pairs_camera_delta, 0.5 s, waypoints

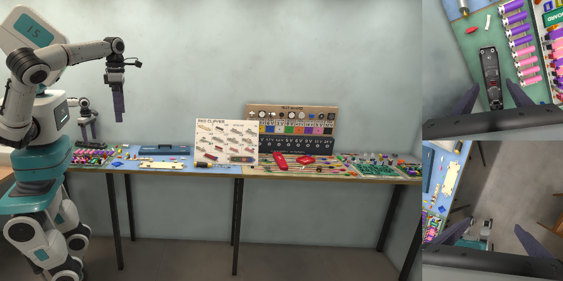R -364 -105 1063, -3 93 35, 23 35 -91, 128. L -823 -7 1806, -2 92 39, -22 37 -90, 77. Base. Camera 712, 2 -93 -35

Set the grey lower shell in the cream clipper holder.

R: position x=+0 y=+0 z=+0 | L: position x=+0 y=+34 z=+13 rotation rx=+0.1 ry=+0.0 rz=-0.1 | base forward=+0 left=+0 turn_left=+0.0
